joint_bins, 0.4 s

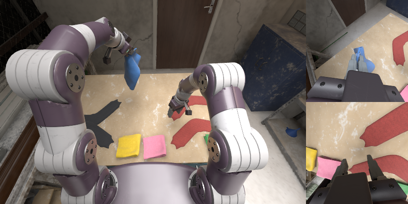R joints -5 21 33 91 14 35 -37, 448 -126 942, -1 14 -99, 50 -86 -13, 55. L joints -3 19 0 87 22 33 -60, 616 111 1245, 67 -24 -71, -62 -70 -35, 8. Torso joints 730. Base. Head 0 52. Camera 18 0 1599, 62 0 -79, 0 -100 0

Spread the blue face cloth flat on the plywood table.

128 128 128 128 128 128 128 149 128 128 128 128 128 128 128 22 128 128 128 128 128 128
